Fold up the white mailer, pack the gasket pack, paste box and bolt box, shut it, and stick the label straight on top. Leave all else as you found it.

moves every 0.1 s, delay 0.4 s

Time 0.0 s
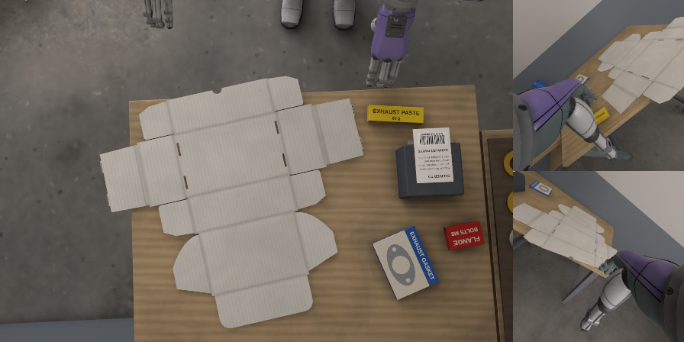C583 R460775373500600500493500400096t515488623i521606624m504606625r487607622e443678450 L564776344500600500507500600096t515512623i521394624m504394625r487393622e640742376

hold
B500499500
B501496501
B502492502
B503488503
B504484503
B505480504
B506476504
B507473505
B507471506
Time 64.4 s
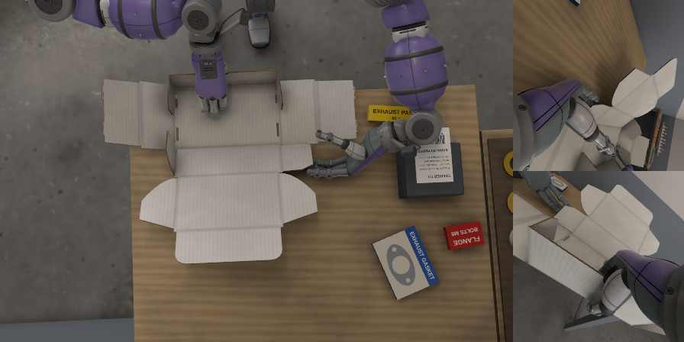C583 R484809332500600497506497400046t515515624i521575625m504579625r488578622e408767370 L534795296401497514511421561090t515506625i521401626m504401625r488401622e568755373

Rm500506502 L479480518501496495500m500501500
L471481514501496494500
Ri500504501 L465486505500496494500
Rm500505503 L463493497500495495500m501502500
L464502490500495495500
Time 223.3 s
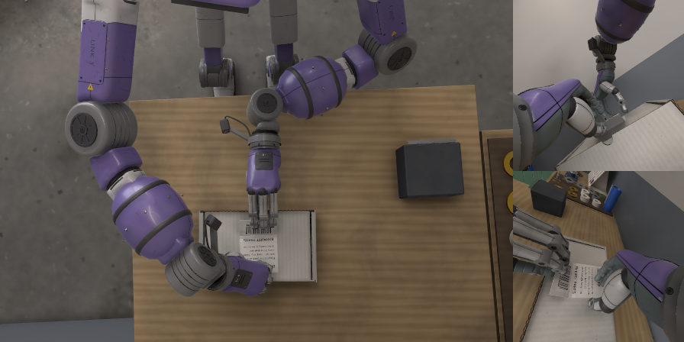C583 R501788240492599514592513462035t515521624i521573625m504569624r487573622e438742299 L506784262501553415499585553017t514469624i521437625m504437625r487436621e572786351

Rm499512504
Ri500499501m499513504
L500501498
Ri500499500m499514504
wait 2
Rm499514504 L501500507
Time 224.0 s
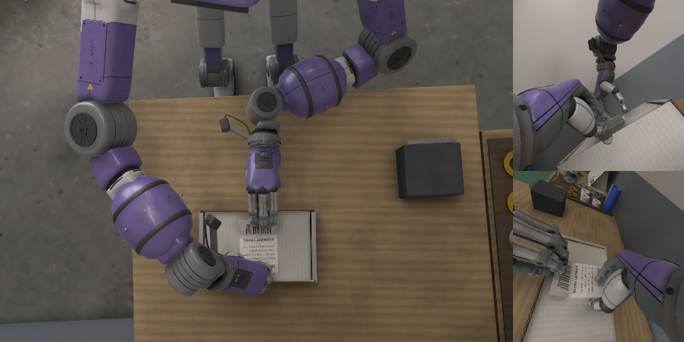C583 R501788240492599514592513462035t515521624i521573626m504570625r487573622e438742299 L506784262501553415499585553018t515469625i521437625m504437625r487436621e572786351

R499505501m499515504 L504500514t500503500i500498500m500497500r500497500
R499499505 L518496517t500508500i500492500m500492500r500492500
R500493511 L535490514t500513500i500487500m500487500r500488500e536489514
R501494520m500512502e482500504 L546488509t500517500i500483500m500483500r500484500e545481513
R501497526m501500499 L548488505t500518500i500482500m500482500r500482500
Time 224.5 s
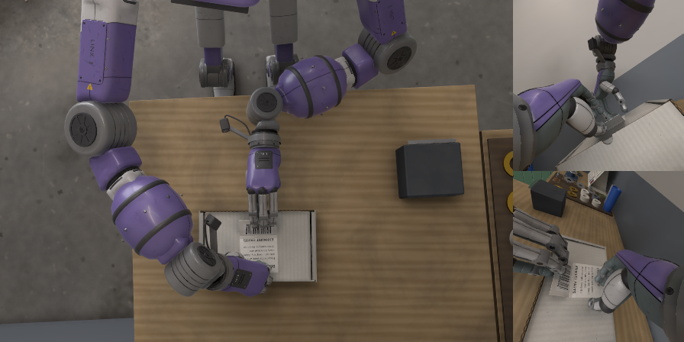C583 R501788240492599514592513462035t515521624i520572625m504570625r487573622e438742299 L506784263501553415499585553018t515469625i521437625m504437625r487436621e573786352

R499502526m501490497 L547488502t500514500i500486500m500486500r500486500
R499506522m501488497 L548489501i500492500
R500509513m500491498 L549489500e541465513
R500508505 L545490500500500500500e536465511
R500500505 L528493499
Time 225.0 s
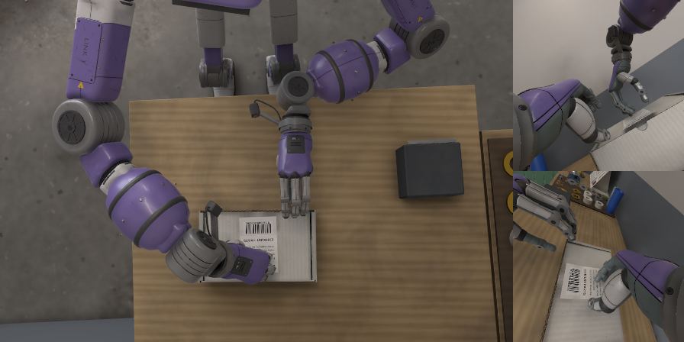C583 R501786248491599514592514462041t515521624i520572625m504584628r487573622e430743301 L526779269501553415499585553060t515490625i521416626m504416625r487416621e594777361

R499492509 L511498500
R499493515
R499501517
R500509512
R499507505t500497500i501504500m500503500r500503500
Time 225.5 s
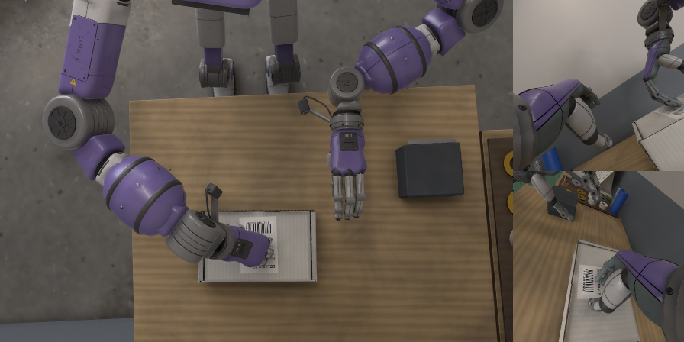C583 R501788254491599514592514462036t515521624i520572625m504573625r487573622e426745303 L546775269501553415499585553070t515496625i521411626m504411625r487411621e608764366

R494491501499502500500t500491500i501510500m500509500r500509500
R486474500498504499500t500486500i500515500m500516500r500514500
R473471501496507498500t500486500i500514500m500515500r500514500
R461479502495510497500m500509500e461490518
R455486502494511497500m500503500
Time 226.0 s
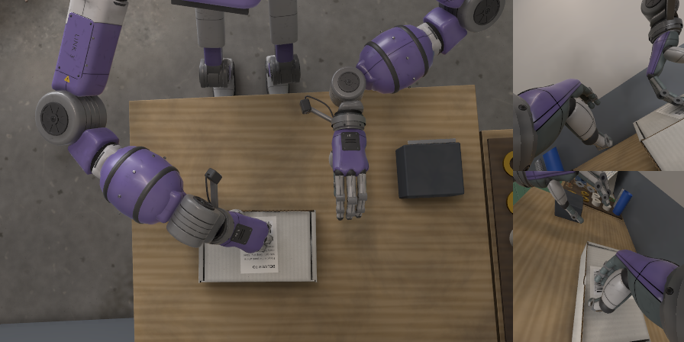C583 R500788260491599514592514462039t515520624i521574625m504574625r487575622e423746305 L546775270501553415499585553070t515496625i521411626m504411625r487411621e608764366

R455487502494511497500
R457488502495511498500
R461488501495510498500
R474493501497507499500
R488497501499503499500
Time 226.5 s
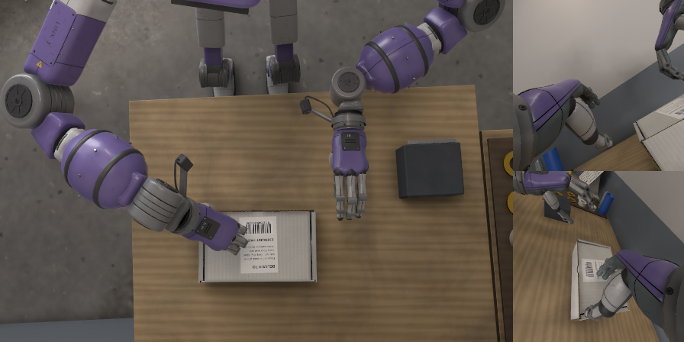C583 R483777260497600506585506447070t515505624i521589626m504590625r487590622e404742314 L546774270501553415499585553070t515496625i521411626m504411625r487411621e608764366

R497499500500501500500
hold
hold
hold
hold
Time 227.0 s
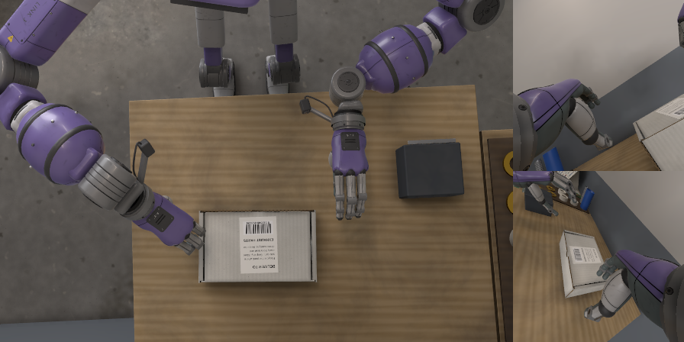C583 R469772261500600500578500437070t515504624i521589626m504590625r487590622e395739322 L546775270501553415499585553070t515496625i521411626m504411625r487411621e608764366

hold
L500500501
hold
hold
hold
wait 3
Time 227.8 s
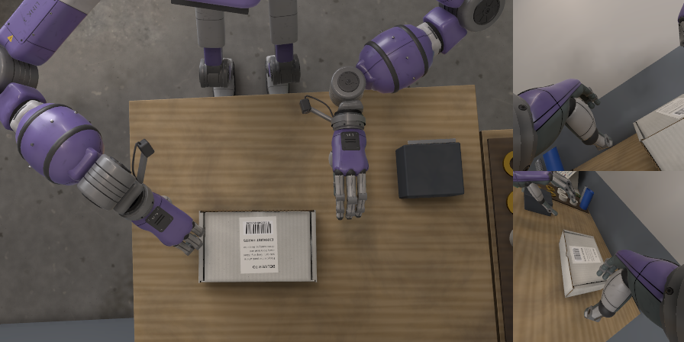C583 R469772260500600500577500437070t515504624i521589626m504590625r487590622e395739322 L546775270501553415499585553070t515496625i521411626m504411625r487411621e608764366

hold
hold
hold
hold
hold
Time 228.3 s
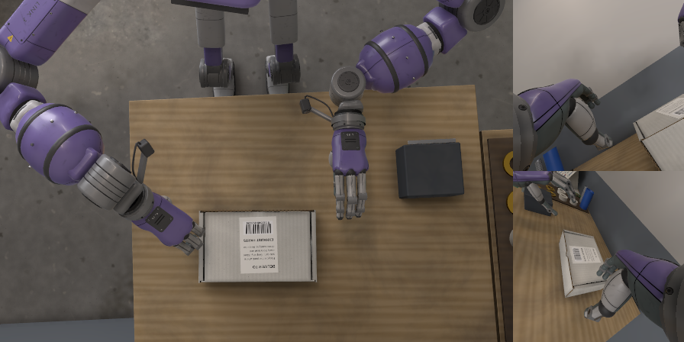C583 R469772260500600500577500437070t515504624i521589626m504590625r487590622e395739322 L546775270501553415499585553070t515496625i521411626m504411625r487411621e608764366

hold
hold
hold
hold
hold
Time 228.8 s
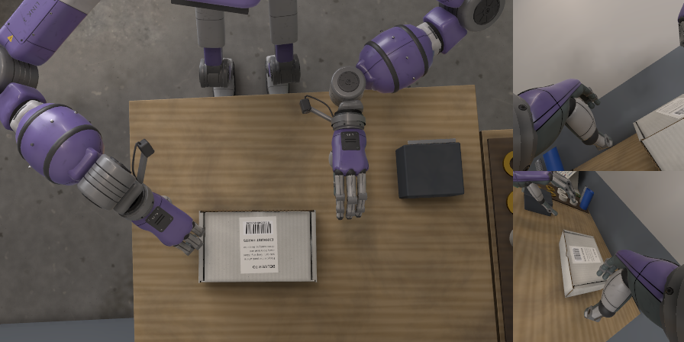C583 R469772260500600500577500437070t515504624i521589626m504590625r487590622e395739322 L546775270501553415499585553070t515496625i521411626m504411625r487411621e608764366

done
